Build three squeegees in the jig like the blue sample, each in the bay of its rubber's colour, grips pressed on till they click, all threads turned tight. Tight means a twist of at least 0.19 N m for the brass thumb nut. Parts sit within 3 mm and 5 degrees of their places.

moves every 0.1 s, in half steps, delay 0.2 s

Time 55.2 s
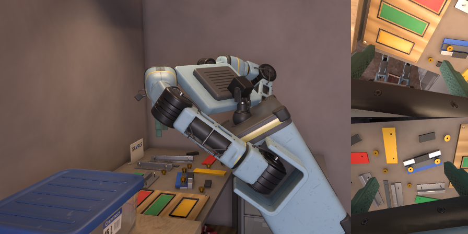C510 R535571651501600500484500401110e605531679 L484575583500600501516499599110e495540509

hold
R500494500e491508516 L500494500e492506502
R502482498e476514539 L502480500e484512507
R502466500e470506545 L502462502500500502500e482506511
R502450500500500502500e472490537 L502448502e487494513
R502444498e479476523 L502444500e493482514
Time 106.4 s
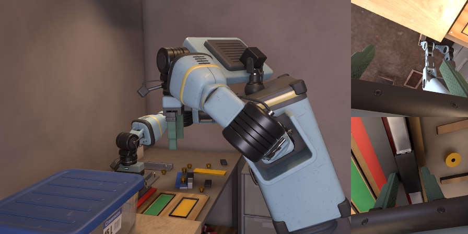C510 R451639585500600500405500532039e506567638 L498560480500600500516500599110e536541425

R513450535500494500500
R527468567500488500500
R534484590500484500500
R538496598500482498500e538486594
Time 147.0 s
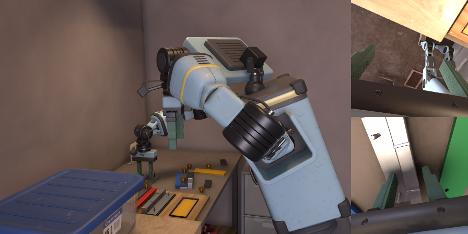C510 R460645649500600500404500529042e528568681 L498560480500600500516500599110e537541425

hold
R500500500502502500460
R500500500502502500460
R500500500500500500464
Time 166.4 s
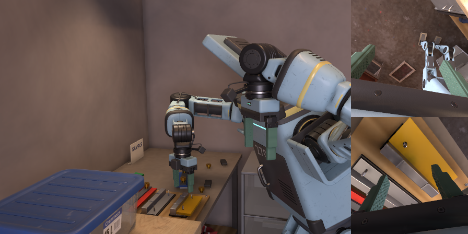C510 R502629576500600500549500413071e506558654 L547560453500600500480500598110e603541414

R464502551500600500500e522504541
R464502551502598500500e522502539
R466504553502600500500e522504537
R464500551500600500500e523502533
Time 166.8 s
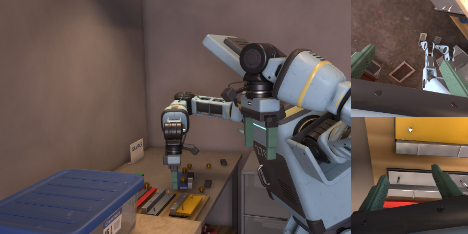C510 R494630587500600500477500403071e511559663 L547560453500600500480500598110e602541414

R466502551500600500500e523504533
R464500551500600500500e523502531
R464500551500600500500e521502527
R464500551500598500500e519502523
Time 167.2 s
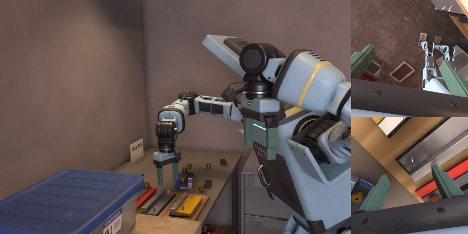C510 R487630598500600500417500444071e516560670 L547560453500600500480500598110e602541414

R466504553502600500500e517504521
R466502553502600500500e515504517
R466502551500598500500e515504517
R464500551500600500500e515502517
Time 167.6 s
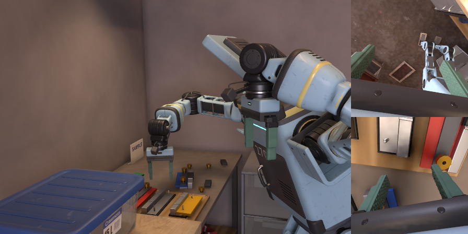C510 R479630609500600500401500515071e519560674 L547560453500600500480500598110e602541414

R466502551500598500500e511504512
R466500551500598500500e511502512
R466502551500600500500e508504508
R464502551502600500500e504502504
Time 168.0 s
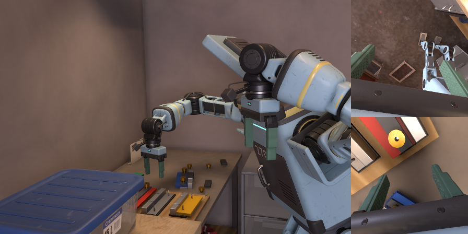C510 R471630619500600500437500578071e522561678 L547560453500600500480500598110e602541414

R464500551502600500500e508500506
R466500551500598500500e506498504
R466502551500600500500
R464504551502600500500
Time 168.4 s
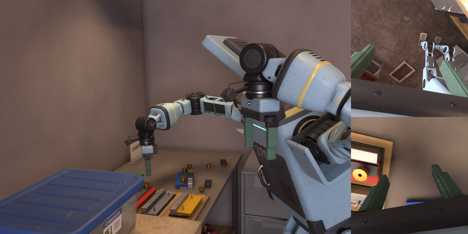C510 R464630630500600500506500600071e524561679 L547560453500600500480500598110e603541414

R466502551502598500500
R466500551500598502500
R466500551500598502500
R466502551500598500500e488496490
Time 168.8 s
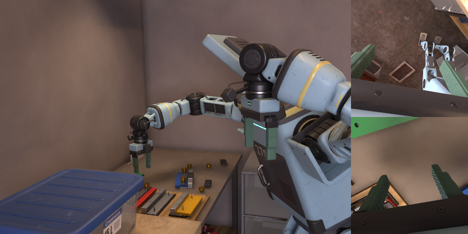C510 R456631641500600500572500569071e523562678 L547560453500600500480500598110e602541414

R464502551500600500500
R464500551502600500500
R466500551500598500500
R470500545500586500500
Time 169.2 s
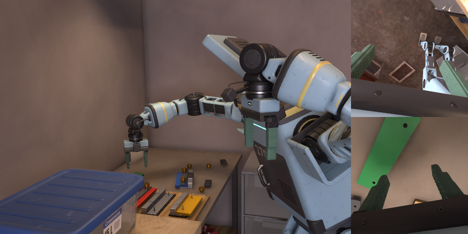C510 R448631652500600500600500502071e521562676 L547560453500600500480500598110e602541414

R476500535500570500500
R487500519502540500500
hold
hold
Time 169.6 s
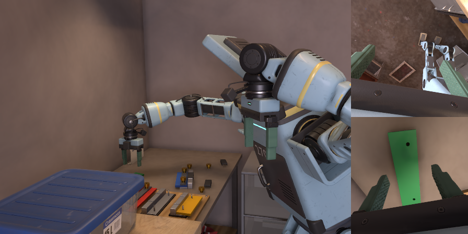C510 R442631660500600500584499446071e518563673 L547560453500600500480500598110e602541414

R500500500
R496504498
R485516479
R474530461
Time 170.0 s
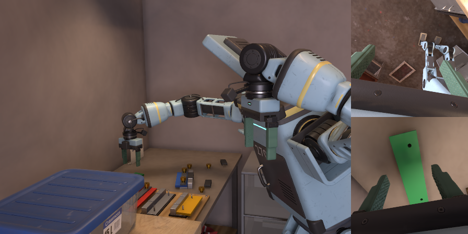C510 R442631661500600500583500445071e518563672 L547560453500600500480500598110e602541414

R468540453
R470542453500500502500
R479538467
R489534486
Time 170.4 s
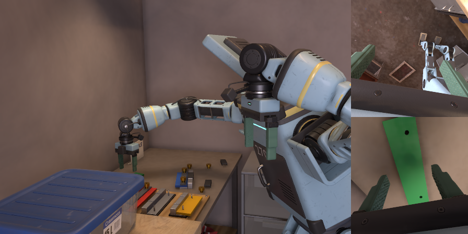C510 R437638653501600500583500445071e511568664 L547560453500600500480500598110e602541414

R496534496
R500532500
R500520502
hold
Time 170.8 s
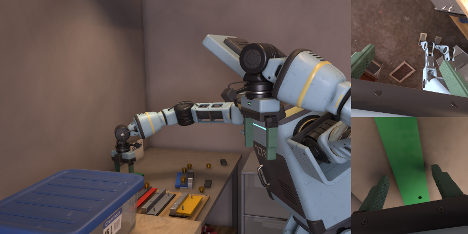C510 R435646649500600500583500445071e509571660 L547560453500600500480500598110e602541414

hold
R500500500500500500460
R500500500500500500460
R500500500500500500460
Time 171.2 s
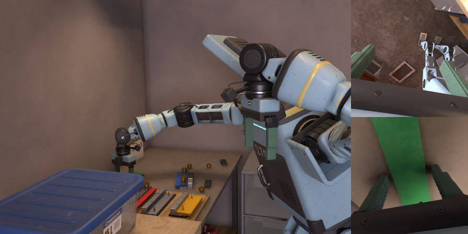C510 R435648649500600500583500445071e509572660 L547560453500600500480500598110e602541414

R500500500500500500460
R500500500500500500490
R500500500500500500490
R500500500500500500490
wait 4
R500474500
R500446498
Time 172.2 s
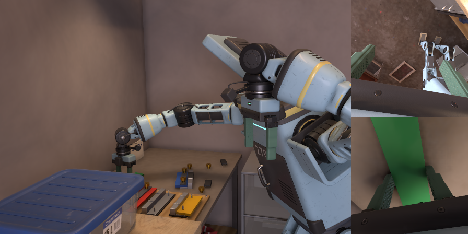C510 R435648649500600500583500445054e509572660 L547560453500600500480500598110e602541414

R502418496500498500500
R506408490500488500500e509452516
R519424469500458500500e513454521
R534458449500428498500
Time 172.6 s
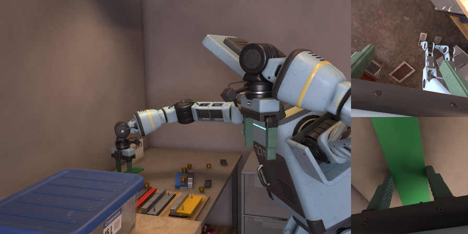C510 R435635649499600500584501446054e511564664 L547560453500600500480500598110e602541414

R543482438500410498500
R545494436498406498500
R545500434500406500500
R545500434500406500500
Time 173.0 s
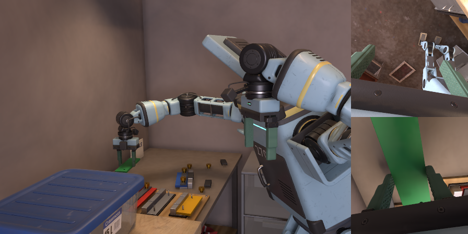C510 R442626638500600500600500498054e514560668 L547560453500600500480500598110e602541414

R545498434500404500500e502492502
R545500434500406498500e500492498
R545500434500406500500e496498496
R545502434500406500500e496496494
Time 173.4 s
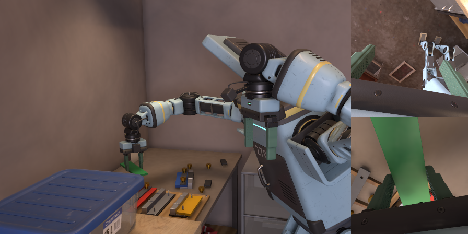C510 R452626624500600500577500564054e515559669 L547560453500600500480500598110e602541414

R545500434500404500500
R543496434498404500500
R545502436500406498500
R545498436500406500500
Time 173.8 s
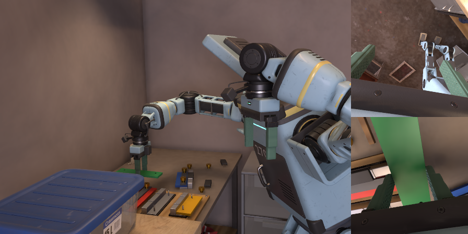C510 R462626610499600500517500599054e514559667 L547560453500600500480500598110e603541414

R545498436500406500500e485494477
R545500434500406500500e483494473
R545500434500406500500e481496469
R545502434500408500500e479498465
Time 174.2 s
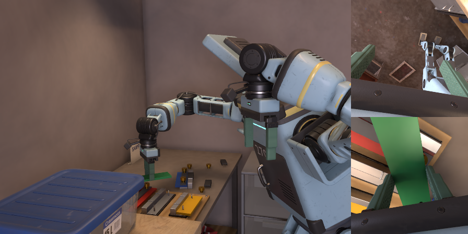C510 R472626597500600500449500586054e510558662 L547560453500600500480500598110e603541414

R543510438500424500500
R541522442500444500500
R534534451500468500500
R526538465
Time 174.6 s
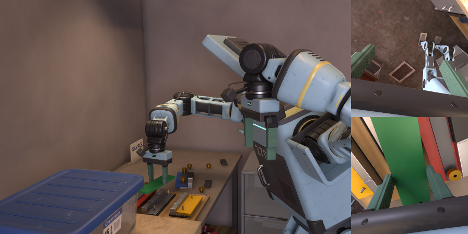C510 R482628583499600501408499540054e506559655 L547560453500600500480500598110e602541414

R513524481
hold
hold
hold
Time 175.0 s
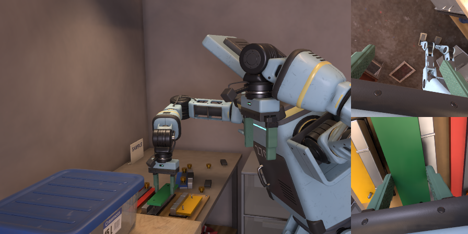C510 R486634577500600501405499532054e504562651 L547560453500600500480500598110e602541414

hold
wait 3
R498504502
R498508502
R500512502
